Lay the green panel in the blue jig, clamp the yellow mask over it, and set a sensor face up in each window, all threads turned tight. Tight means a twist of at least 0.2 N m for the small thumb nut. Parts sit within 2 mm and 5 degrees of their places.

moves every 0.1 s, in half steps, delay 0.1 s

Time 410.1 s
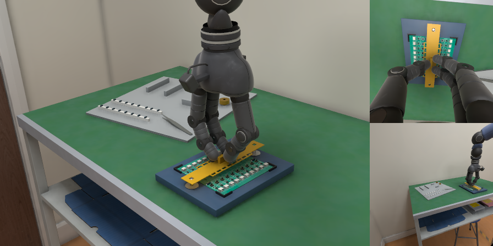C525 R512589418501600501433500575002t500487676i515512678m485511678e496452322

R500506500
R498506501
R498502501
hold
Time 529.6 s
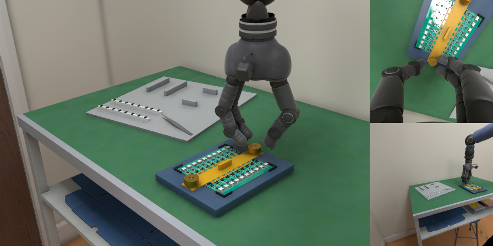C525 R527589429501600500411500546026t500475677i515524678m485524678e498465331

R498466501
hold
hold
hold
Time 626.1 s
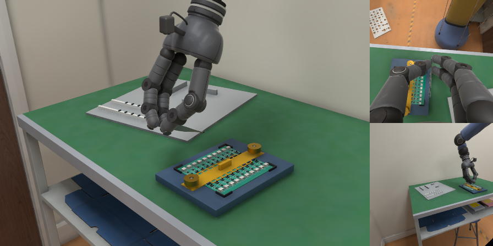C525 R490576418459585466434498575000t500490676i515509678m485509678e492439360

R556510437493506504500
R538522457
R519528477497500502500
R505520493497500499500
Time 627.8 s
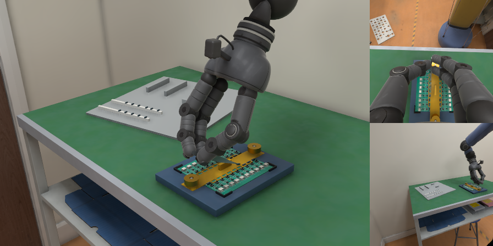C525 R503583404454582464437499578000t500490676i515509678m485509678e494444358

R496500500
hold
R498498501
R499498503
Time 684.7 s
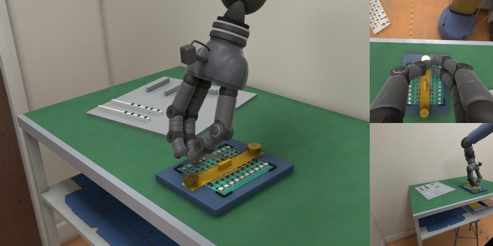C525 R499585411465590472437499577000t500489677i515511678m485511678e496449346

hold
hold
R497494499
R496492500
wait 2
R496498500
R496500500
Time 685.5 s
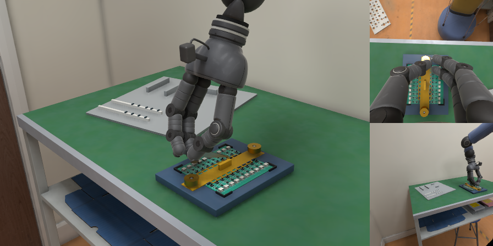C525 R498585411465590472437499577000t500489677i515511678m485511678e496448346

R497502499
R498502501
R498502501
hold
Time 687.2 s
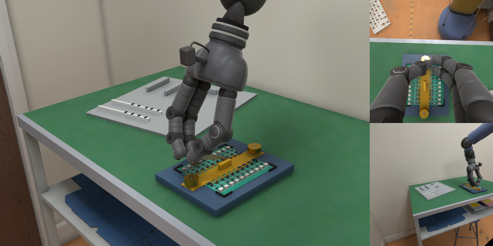C525 R498586411465590472437499578000t500490676i515510678m485510678e496449346

hold
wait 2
Rt500507497i500494498m500494498
Ri500495498
Rt500506498m500495498
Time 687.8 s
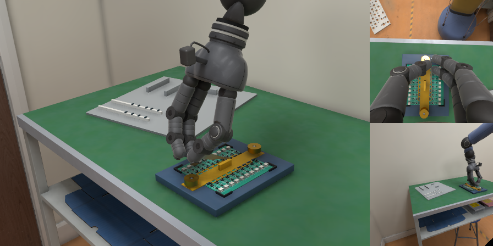C525 R498586411465590472437499578000t500490676i515510678m485511678e496449346

Ri500496499
Rt500505498m500496498
hold
hold
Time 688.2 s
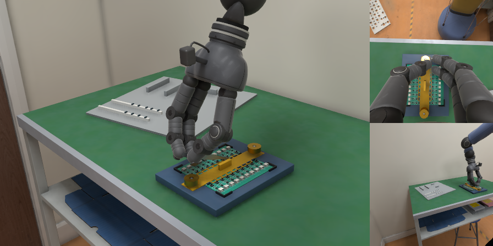C525 R498586411465590472437499577000t500490677i515511678m485511678e496449346

hold
R497494502t500504498
R497490502
R497482499i500496498m500497498
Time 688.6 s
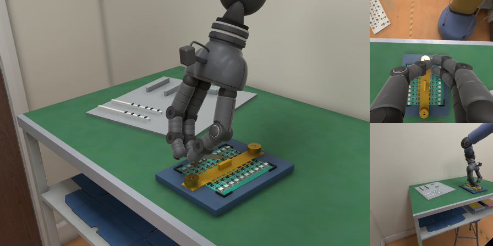C525 R498585411465590472437499577000t500489677i515510678m485511678e496449346

R497476502i500497499m500497499
R494466513500492500500e493478520
R488458528500482500500e485456553
R484464549498468501500e474440594
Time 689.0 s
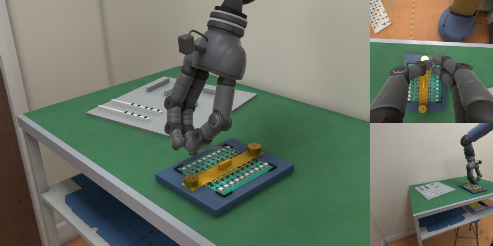C525 R498581413466590472434499575000t500489677i515510678m485511678e496446346

R481478562498454501500e470454619
R478490569498446501500t500504499e469476625
R477496571498444501500e464484621
R477498571497442499500
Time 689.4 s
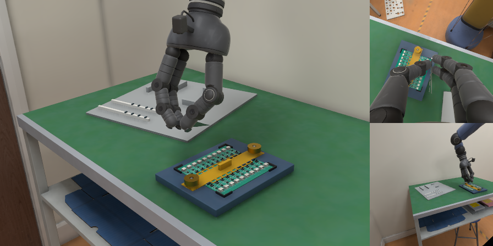C525 R494577425476589461413499549000t500489677i515510678m485511678e490436368

R476496570499442498500
R474496571500442500500
R477496571498444501500
R477498571497444499500e447486596
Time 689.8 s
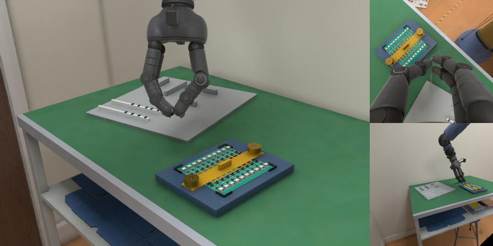C525 R490577440494589454400498510000t500489677i515510678m485511678e481432390

R477498571499444498500e445482588
R476496570500442500500e453492574
R476496570500442500500e460502563
R476498570499444498500e458498559
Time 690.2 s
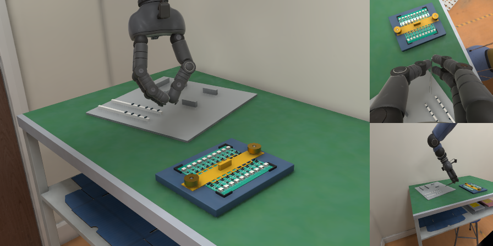C525 R486577454513588454405498469000t500489677i515510678m485511678e470429408

R476498570499444498500e453490558
R476496570499442498500e451486554
R475496568499442498500e465494539
R475498568500444500500e479506528
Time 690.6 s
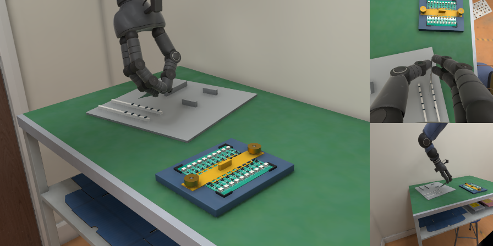C525 R482577469531587463426498433000t500489677i515510678m485511678e461426420

R477502567500444500500e496520516
R479514563499444498500e496522516
R481530555499444498500e503530512
R486538536500460500500e518548503
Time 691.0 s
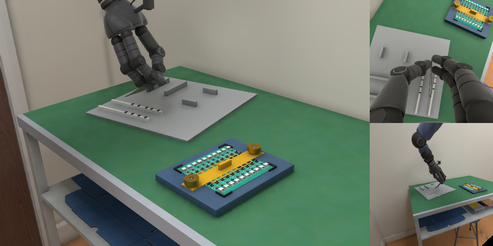C525 R478579483544587477458497409000t500489677i515510678m485511678e457428425

R493542516502482499500e524552498
R498530504502494499500
hold
hold
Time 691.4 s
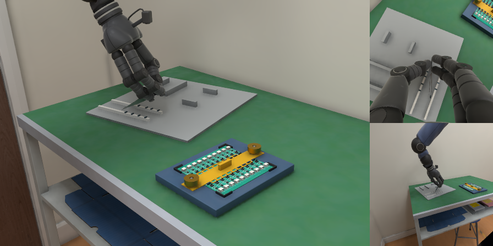C525 R477587487547587484471497404000t500489677i515510678m485511678e460436426

hold
hold
hold
hold
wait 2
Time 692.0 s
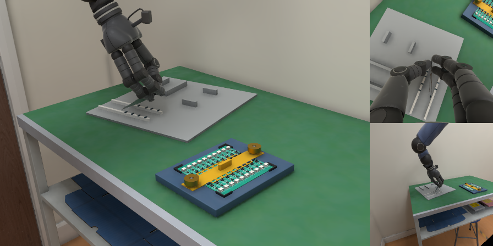C525 R477586487547587484471498404000t500489677i515510678m485511678e460436426

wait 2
R497500499
R497504499
R496504500
R497504502
R497502502
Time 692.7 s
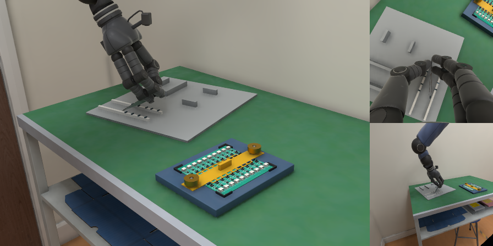C525 R477587487547587484471498404000t500489677i515510678m485511678e460436426

R496502500
R494500501
R494498501
R494498501
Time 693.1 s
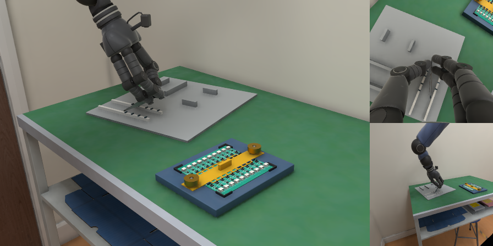C525 R477588487547587484471498404000t500489677i515510678m485511678e460437427

R494498501
R494498501
R494498501
hold
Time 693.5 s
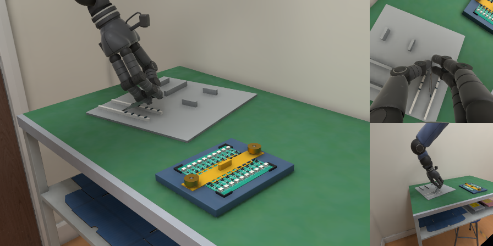C525 R476588487547587484471498404000t500489677i515510678m485511678e460437427

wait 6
Rt500507497i500493497m500495498
Rt500512494i500489495m500491496
Rt500515492i500488494m500489495
Ri500488495
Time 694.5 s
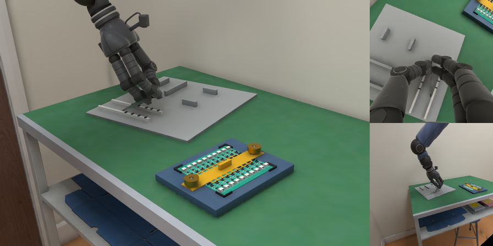C525 R476588487547587484471498404000t500490677i515510678m485511678e459437427

Rt500514494m500489496
Ri500488495
hold
hold
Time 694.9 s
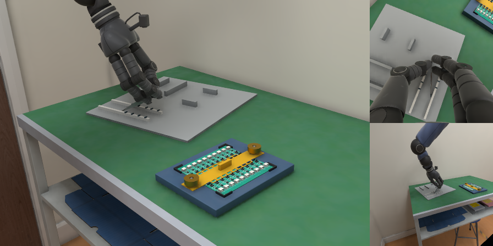C525 R476588487547587484471498404000t500491676i515510678m485511677e459437427

R498496501
R498494501
R498492501
R497488499
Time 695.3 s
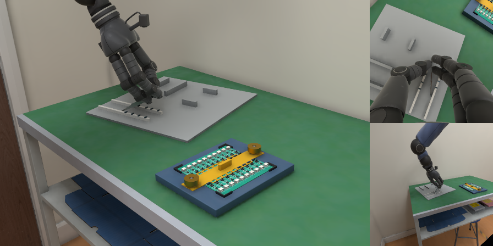C525 R476588488547587484471498404000t500491676i515510678m485511678e459437427

R497482502
R498474501
R504460495500498500500
R514450485500494500500
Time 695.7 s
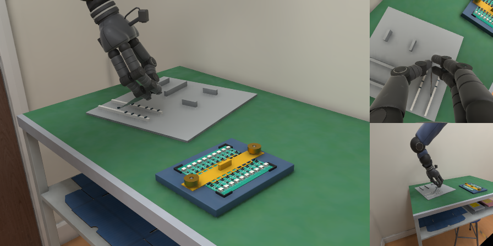C525 R476585488547587484471498404000t500491676i515510678m485511678e459435426

R535456461500482500500
R554472438500470500500
R568488423500464500500e551462405
R572494421500464500500e553468400
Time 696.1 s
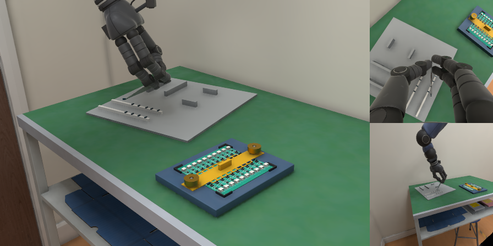C525 R485577479549587491486498401000t500491676i515510678m485511678e467424410

R570496422500462500500e553476393
R568496423500462500500e554480383
R570498422500462500500e552486375
R570496422500462500500e550490367
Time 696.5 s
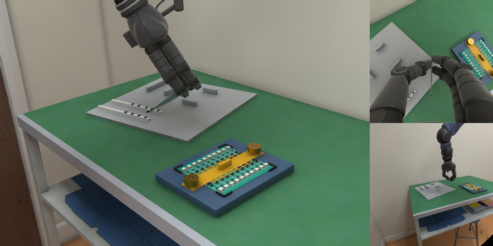C525 R498577465550587503510498401000t500491676i515510678m485511678e475419393

R570498422501462502500e546496360
R568498423501464502500e539498357
R566496427501464502500e535510354
R562498431502466499500e535528345
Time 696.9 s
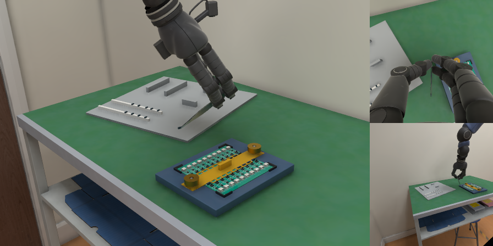C525 R516577446547587518539498408000t500491676i515510678m485511678e485417357

R563502433502466499500e533546342
R561510434500466500500e528558342
R547520449501472502500e523566377
R525532471502484499500e522572418
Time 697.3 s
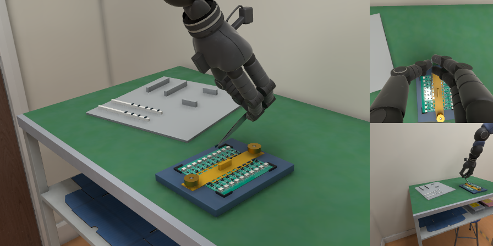C525 R527578434542587527558498418000t500491676i515510678m485511678e489423333

R508526490502492499500e516558456
R499512498e508532482
Re503512494
hold
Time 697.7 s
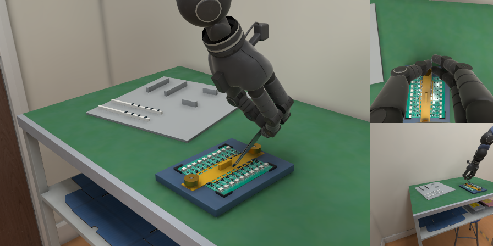C525 R531583430539586531564499423000t500491676i515510678m485511678e492433322

hold
hold
hold
hold
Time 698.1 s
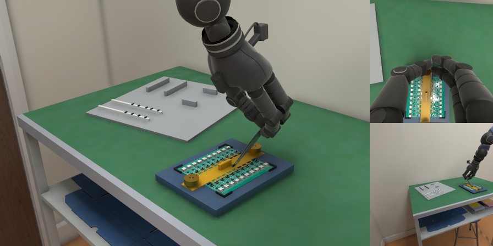C525 R531583430539586531564499423000t500491676i515510678m485511678e492433322

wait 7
R497496502
hold
hold
R498498501499504498500e504514500
R498498501497506499500e506522499
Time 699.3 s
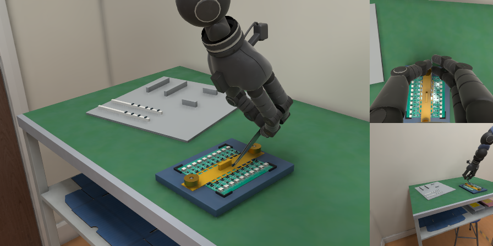C525 R531583430539586531564499423000t500491676i515510678m485511678e492433322

R498500501e507528492
R497500499e506528487
R496502500e507530484
Re506530483
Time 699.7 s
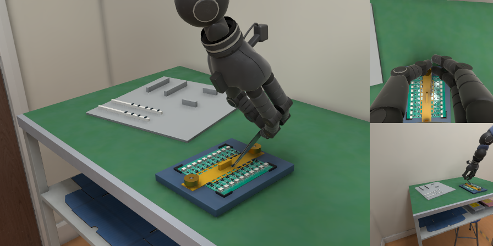C525 R531584430540587529562498421000t500491676i515510678m485511678e493438320

R497500502e505530481
R498500501e505528485
R498498501e504520491
hold
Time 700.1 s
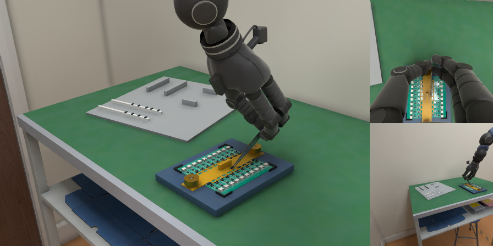C525 R531584430540587529562498421000t500491676i515510678m485511678e494442317

hold
hold
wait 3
R498498501e502514492
Re504524491
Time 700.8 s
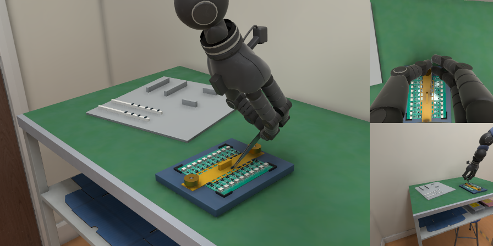C525 R531584430540587529562498421000t500491676i515510678m485511678e494443317

hold
hold
hold
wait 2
Rt500512495i500489496m500490496
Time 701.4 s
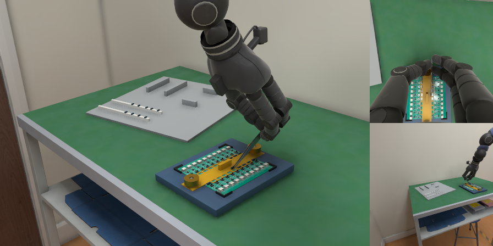C525 R531584430541587529562498421000t500491676i515510678m485511678e494445316

Rt500510496i500491497m500492497
Rt500508496i500492497m500493497
Rt500507497i500493497m500494498
Rt500506497i500494497
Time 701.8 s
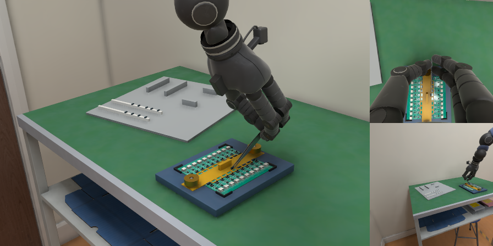C525 R531584430540587529562498421000t500490677i515510678m485511678e494445316

Rm500495498
Rt500506498i500495498
Rt500505498m500495498
Ri500496498
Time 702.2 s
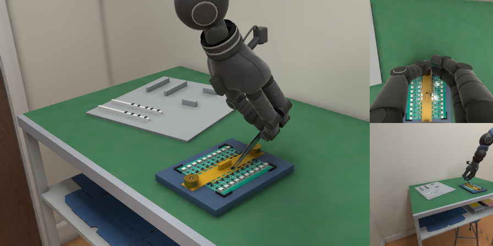C525 R531584430540587529562498421000t500490677i515510678m485511678e494445316

Rm500496498
hold
hold
R496498500e502518492
Rt500504499i500496499e504528486
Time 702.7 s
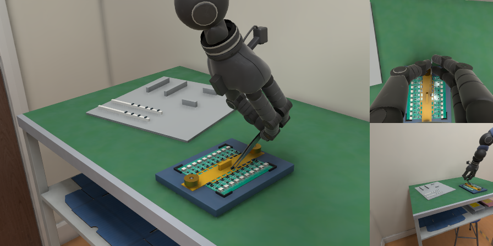C525 R531584430541587529562498421000t500490677i515510678m485511678e494445315

R496498498e502526480
R496496498e503526485
Rt500504498m500496499
hold
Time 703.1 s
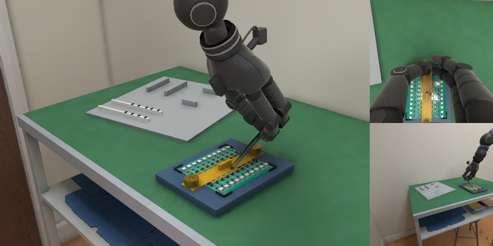C525 R531585430540587529562498421000t500489677i515510678m485511678e494449312

hold
hold
hold
Re501516490
R499496498e502526483
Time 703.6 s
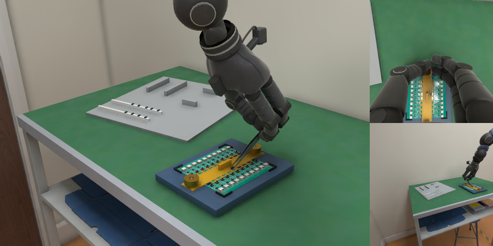C525 R531584430540587529562498421000t500489677i515510678m485511678e494449312

Re502528483
Re502526487
Re502528487
R499498498e502530487
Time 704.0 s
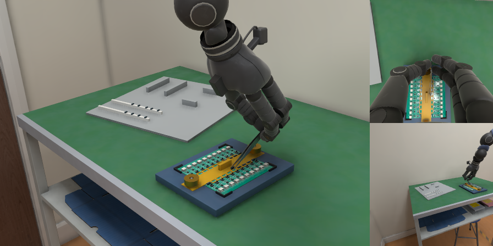C525 R531584430540587529562498421000t500489677i515510678m485511678e494454309

Re501528486
Re500526484
R497496499
hold
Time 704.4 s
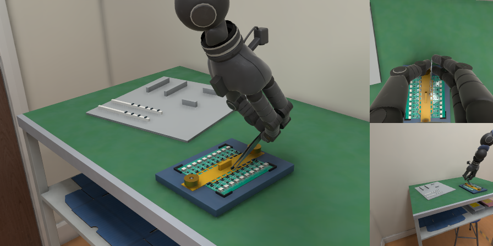C525 R531585429540587529562498421000t500489677i515510678m485511678e495458306

R500496500
hold
hold
R497496499
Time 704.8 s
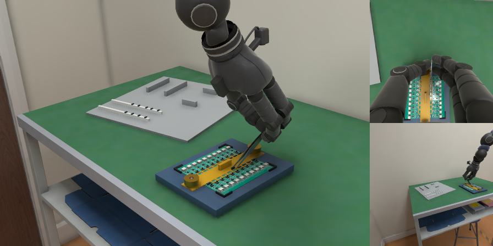C525 R532585429540587529562498421000t500489677i515510678m485511678e494459306

hold
hold
hold
hold
hold
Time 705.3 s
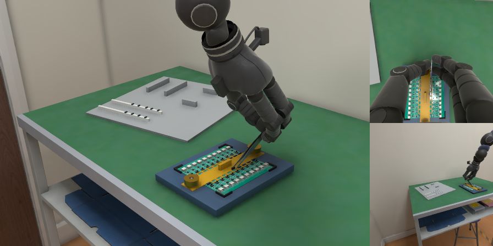C525 R532584429540587529562498421000t500489677i515510678m485511678e494459306

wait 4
R497496499
hold
R499496498
hold
hold
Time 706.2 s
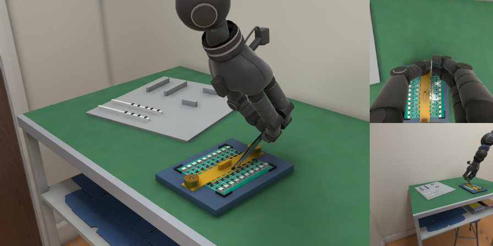C525 R532584428540587529562498421000t500489677i515510678m485511678e494459305

hold
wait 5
R497496502
hold
hold
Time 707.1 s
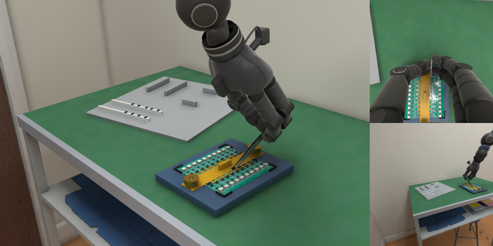C525 R532584429540587529562498421000t500489677i515510678m485511678e494459305

R498496501
hold
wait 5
Rt500507497i500495498m500495498
Rt500510496i500492497m500493497
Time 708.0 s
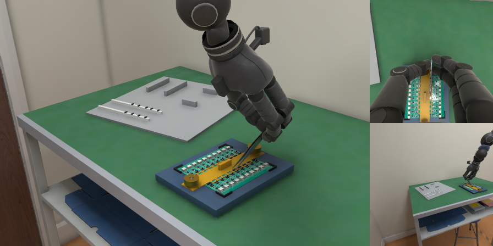C525 R532584429540587529562498421000t500489677i515510678m485511678e494459305

Rm500492497
Rt500510496
hold
hold
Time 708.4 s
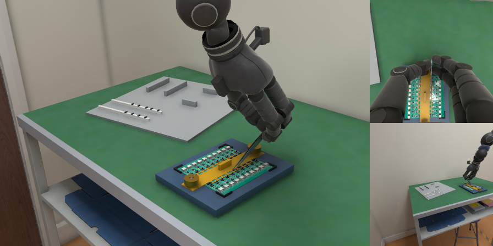C525 R532584429540587529562498421000t500490677i515510678m485510678e494459305

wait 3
Rt500508497i500493497m500493497
Rt500507497i500494497m500494497
Rt500506498m500495498
Ri500495498
Rt500505498
Rm500496498
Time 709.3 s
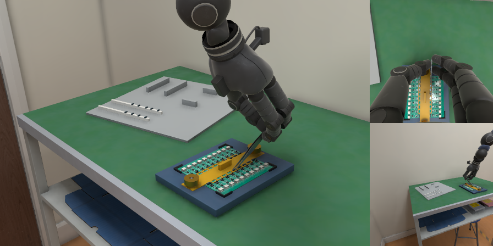C525 R532584429540587529562498421000t500490677i515510678m485511678e494459305

hold
Ri500495498
hold
Ri500496498
